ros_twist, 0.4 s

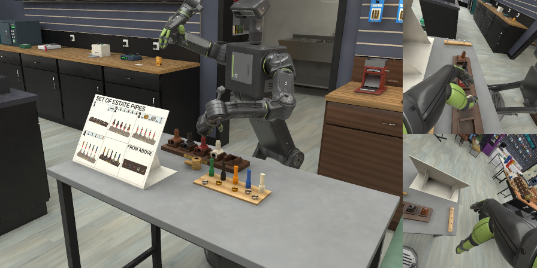R 408 -123 448, 0 0 -100, 100 0 0, 96, tips 15 -12 123, 21 106 124, 4 106 125, -13 107 122, -28 104 102. L 437 261 149, -72 -25 -65, -43 89 14, 33, tips 15 -23 124, 24 -71 126, 6 -70 126, -10 -40 66, -21 -39 59. Base. Camera 1267 1443 642, -51 -79 -34, -84 54 1

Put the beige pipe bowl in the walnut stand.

right_twist: {linear: {x: 0.000, y: 0.000, z: 0.000}, angular: {x: 0.00, y: 0.00, z: 0.00}}
right_gripper: {position: 0.096}
right_thumb: {thumb_x: 0.000, thumb_y: 0.000, thumb_z: 0.000}
right_index: {index_x: 0.000, index_y: 0.000, index_z: 0.000}
right_middle: {middle_x: 0.000, middle_y: 0.000, middle_z: 0.000}
right_ring: {ring_x: 0.000, ring_y: 0.000, ring_z: 0.000}
right_little: {little_x: 0.000, little_y: 0.000, little_z: 0.000}
left_twist: {linear: {x: 0.042, y: -0.007, z: -0.014}, angular: {x: 0.52, y: -0.24, z: 0.41}}
left_gripper: {position: 0.033}
left_thumb: {thumb_x: 0.000, thumb_y: 0.000, thumb_z: 0.000}
left_index: {index_x: 0.000, index_y: 0.000, index_z: 0.000}
left_middle: {middle_x: 0.000, middle_y: 0.000, middle_z: 0.000}
left_ring: {ring_x: 0.000, ring_y: 0.000, ring_z: 0.000}
left_little: {little_x: 0.000, little_y: 0.000, little_z: 0.000}
cmd_vel: {linear: {x: 0.000, y: 0.000}, angular: {z: 0.000}}
